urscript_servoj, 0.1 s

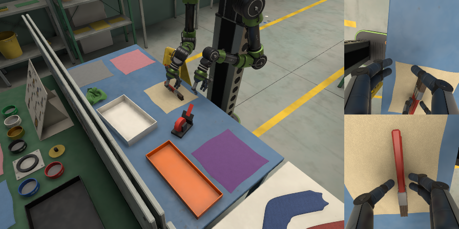R joints -42 -4 117 -27 -83 -140, 407 7 39, 0 0 -100, -100 3 0, 29, tips 0 -24 146, 12 23 147, -12 23 147. L joints -17 -28 143 -13 -77 -161, 326 172 77, 0 0 -100, 100 6 0, 39, tips 0 29 145, 12 -28 146, -12 -28 146. Torso joints 598. Base. Camera 1062 915 944, -40 -57 -72, -80 60 -3
servoj([-0.7331, -0.0638, 2.0371, -0.4663, -1.4420, -2.4451]) # right
rq_move(195) # right
set_thumb([0.000, -0.024, 0.146]) # right
set_index([0.012, 0.023, 0.147]) # right
set_middle([-0.012, 0.023, 0.147]) # right
servoj([-0.2954, -0.4929, 2.4971, -0.2332, -1.3428, -2.8084]) # left
rq_move(175) # left
set_thumb([0.000, 0.029, 0.145]) # left
set_index([0.012, -0.028, 0.146]) # left
set_middle([-0.012, -0.028, 0.146]) # left
set_torso([0.598])
set_base([0.000, 0.000, 0.0000])

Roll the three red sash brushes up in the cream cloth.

servoj([-0.7297, -0.0694, 2.0144, -0.4664, -1.4159, -2.4351]) # right
rq_move(196) # right
set_thumb([0.000, -0.023, 0.146]) # right
set_index([0.012, 0.022, 0.147]) # right
set_middle([-0.012, 0.022, 0.147]) # right
set_index([0.012, -0.027, 0.146]) # left
set_base([0.000, 0.000, -0.0001])
